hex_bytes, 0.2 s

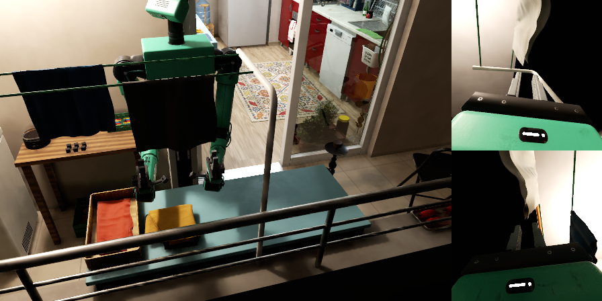R -321 812 1046, 11 -96 -25, -26 -27 93, 24. L -39 820 1118, 6 -96 -29, 21 29 -93, 24. Base. Camera 2013, 0 58 82, 100 -1 0

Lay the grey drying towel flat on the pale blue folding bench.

7ED7D588C7547AA7D2C828158298908BB7E7850C85800800800
